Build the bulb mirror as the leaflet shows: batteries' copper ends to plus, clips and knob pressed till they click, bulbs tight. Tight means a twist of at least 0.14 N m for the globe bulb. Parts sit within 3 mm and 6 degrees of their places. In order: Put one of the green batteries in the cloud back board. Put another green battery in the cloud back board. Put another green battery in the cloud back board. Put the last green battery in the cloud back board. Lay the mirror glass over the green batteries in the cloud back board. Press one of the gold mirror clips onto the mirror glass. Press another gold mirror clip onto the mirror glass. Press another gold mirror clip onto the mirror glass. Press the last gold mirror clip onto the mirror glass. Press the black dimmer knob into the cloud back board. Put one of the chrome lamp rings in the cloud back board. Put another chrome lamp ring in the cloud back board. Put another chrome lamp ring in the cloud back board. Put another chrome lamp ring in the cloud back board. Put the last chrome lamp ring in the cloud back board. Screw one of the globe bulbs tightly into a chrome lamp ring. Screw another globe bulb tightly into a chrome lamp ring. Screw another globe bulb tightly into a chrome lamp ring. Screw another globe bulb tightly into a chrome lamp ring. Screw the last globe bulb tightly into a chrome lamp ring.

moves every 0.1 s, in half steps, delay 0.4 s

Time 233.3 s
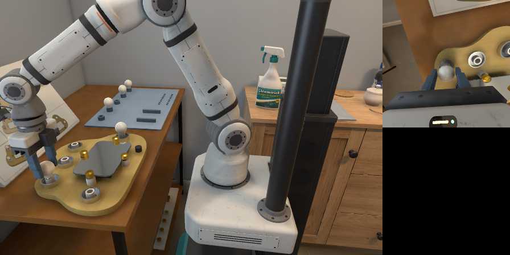C528 R403606389500600500508500600046e483505411

R500500500498372501500
R502500499499372503500
R500500500501372502500
R500498500501372502500
R500498500500372500500
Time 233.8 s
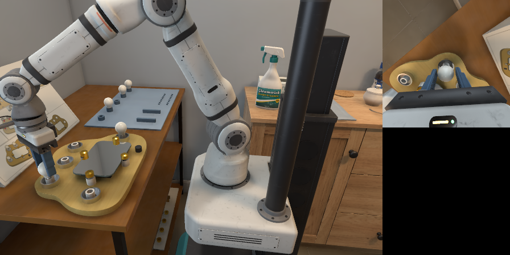C528 R403606389500600500414500551046e483505411

R500500500500372500500
R500500500498388501484
R500500500498472501500
R501500502500564500500
R501500502502616499500
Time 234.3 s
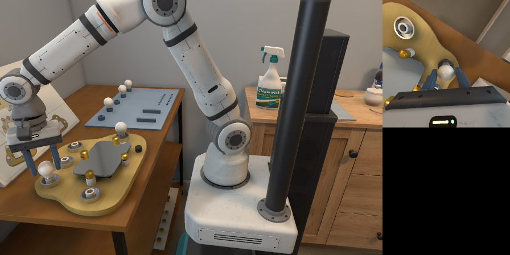C528 R403606389500600500417500444046e483505411

R500500500502628499500
R500500500502628499500
R500500500501628497500
R500500500501628497500
R499500498501628497500
